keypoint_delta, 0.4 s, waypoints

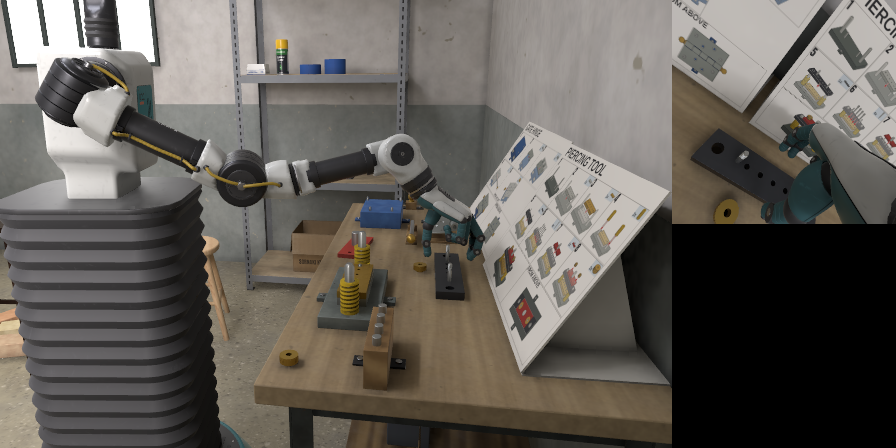R 223 353 991, 0 100 0, 99 0 -16, 68, tips 15 5 125, 24 88 126, 6 88 125, -10 40 66, -21 39 60. Base. Camera 411, 0 28 96, 100 1 0

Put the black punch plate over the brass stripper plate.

R501542500496501500505501499t500500500m500500500r500500500l500500500 B500500500
